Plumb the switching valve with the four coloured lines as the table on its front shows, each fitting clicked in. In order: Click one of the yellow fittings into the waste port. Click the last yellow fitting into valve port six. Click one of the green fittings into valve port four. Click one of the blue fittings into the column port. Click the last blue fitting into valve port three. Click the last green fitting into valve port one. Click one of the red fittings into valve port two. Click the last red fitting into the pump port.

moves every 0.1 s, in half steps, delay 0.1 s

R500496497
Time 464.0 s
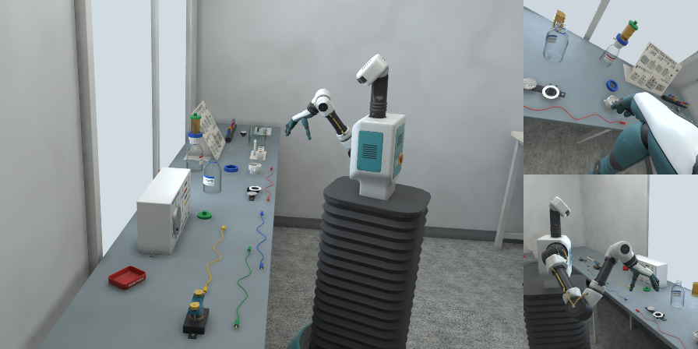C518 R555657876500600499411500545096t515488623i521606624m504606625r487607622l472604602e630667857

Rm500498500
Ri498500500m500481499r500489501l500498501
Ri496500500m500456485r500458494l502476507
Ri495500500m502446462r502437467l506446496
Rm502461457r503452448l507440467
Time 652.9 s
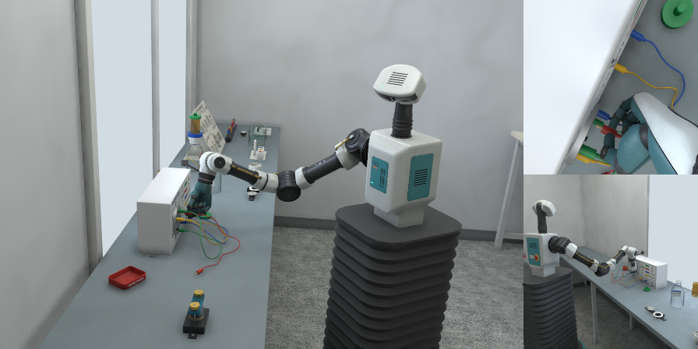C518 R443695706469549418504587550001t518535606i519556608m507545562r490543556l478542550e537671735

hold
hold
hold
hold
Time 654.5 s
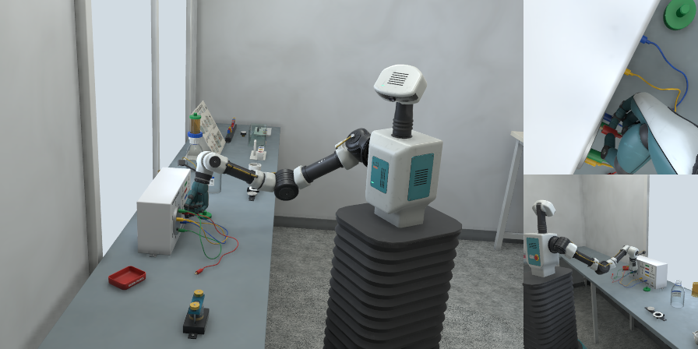C518 R440696706469549419506587550000t517535606i519556608m507545562r490543556l478542550e534669732

Rt505528479i507474476
hold
hold
R497498500
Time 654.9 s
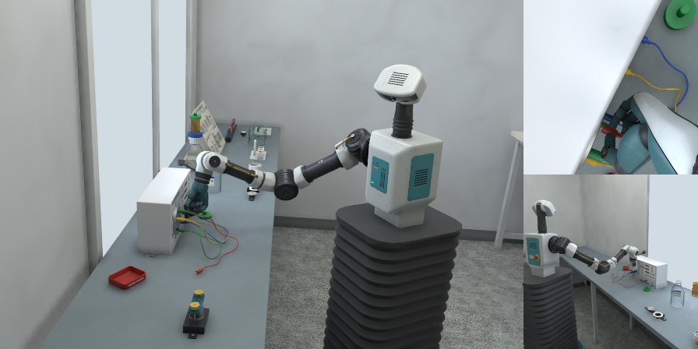C518 R440695706469549419506587550000t517536606i519556608m507545562r490543556l478542550e534669732

R493498500500502497500
R491496499501504496500
R490496500499504494500
R487496501
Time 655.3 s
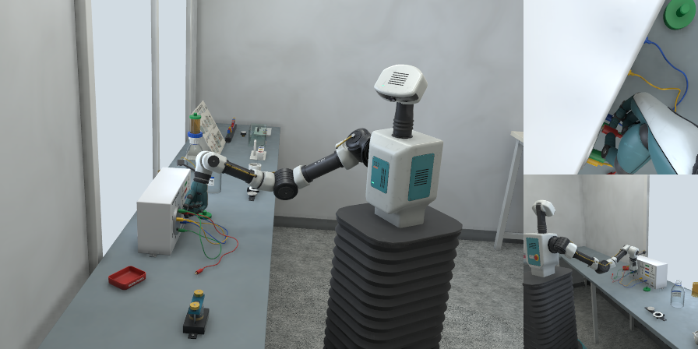C518 R440695706469550419508586550000t517536605i519556608m507545562r490543556l478542550e533668730

R487498501500502497500
hold
hold
hold
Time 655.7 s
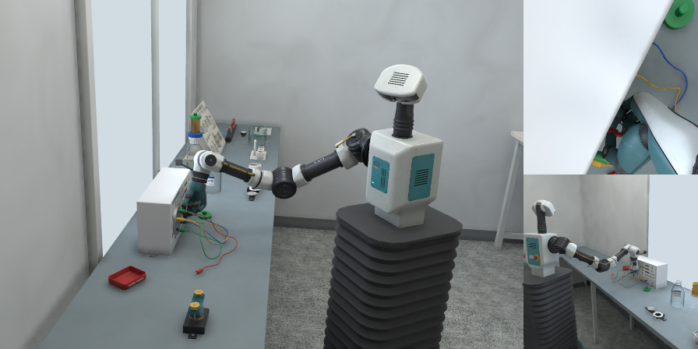C518 R439695706468550419510586549000t516536606i519556608m507545562r490543556l478542550e531667729

R500498500
R506498499
R510498497
R512496497
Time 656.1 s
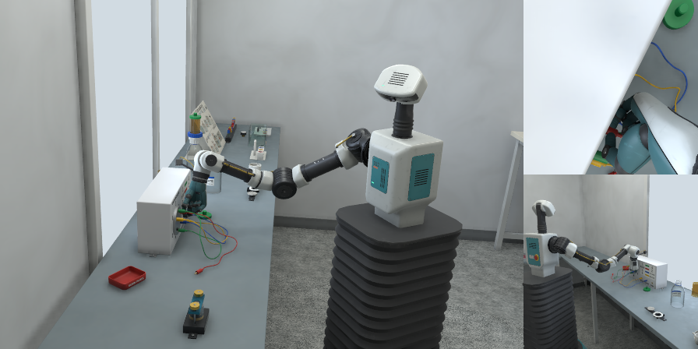C518 R439695706468550419510586549000t517536606i519556608m507545562r490543556l478542550e532667730

hold
hold
hold
R506494499500500500500
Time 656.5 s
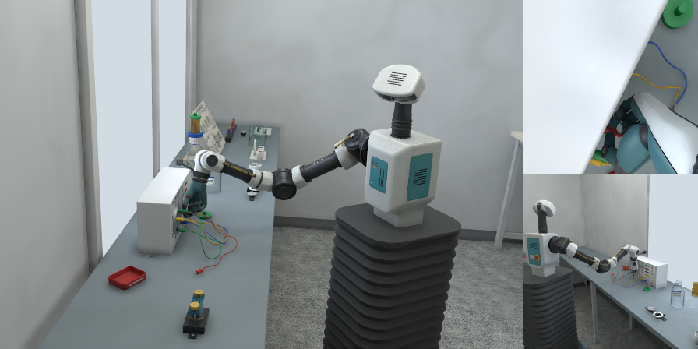C518 R439695706468550419510586549000t518536606i519556608m507545562r490543556l478542550e533668731

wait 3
Rt502518489i504482487
Rt501503498i501496498
Rt500498500i500501500
Rt500496500i499503500
Rt500494500i499507499m500499502r500499501l500499501
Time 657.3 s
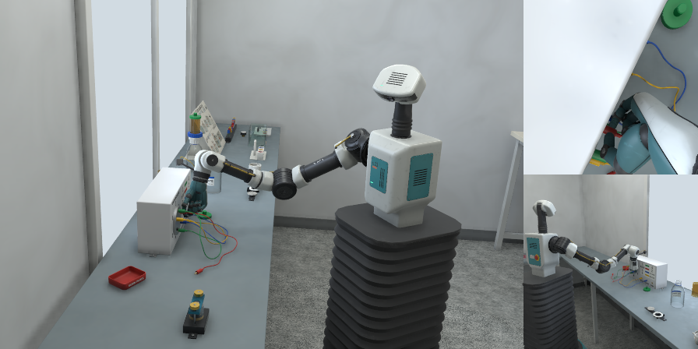C518 R439695706468550419510586549003t519534606i519558608m507545562r490543556l478542550e533668731

Rt499494500i499507499m500499506r500499502l501497503
Rt499498501r500498506l500499504
Rt499501500i500501500m500500506r500499504l500499503
R504496501m500500506r500497504l501500505
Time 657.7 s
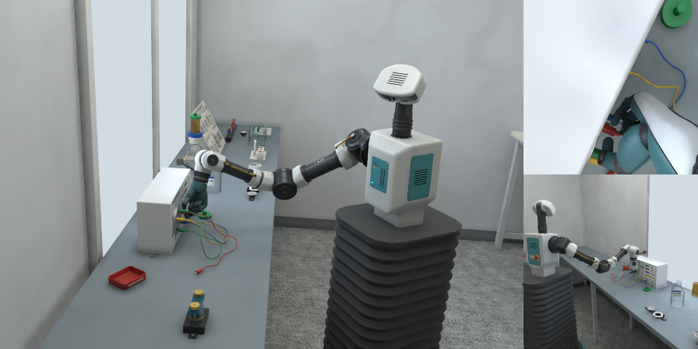C518 R440695706468550419510586549011t518529606i517565607m507544568r490541560l478540554e533668731

R508494506t500501500r500498504
R518488513i500499500m500500503l501500504
R531478518l500500502
R549470518r500501501
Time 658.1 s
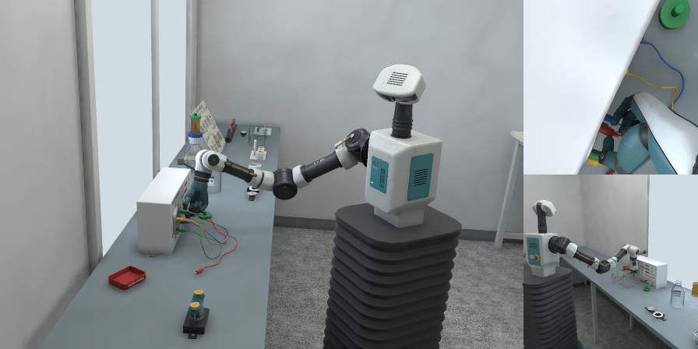C518 R441694708468550419510586549009t518530606i518564607m507544574r490539564l479539559e535669735

R570466516r500501501
R585466510503496502500r500501501
R590472502508492506500
R583486491513484509500
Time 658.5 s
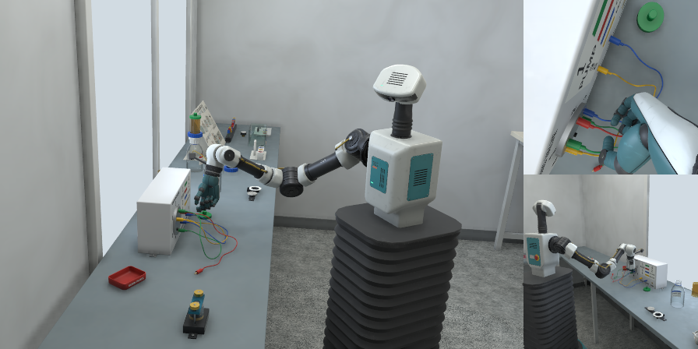C518 R452689711468550420509586550009t518530606i518564607m507544574r490540565l479539559e542671748

R568502485522476514500
R552516483529468518500
R543524482532464524500
R539530481536462526500
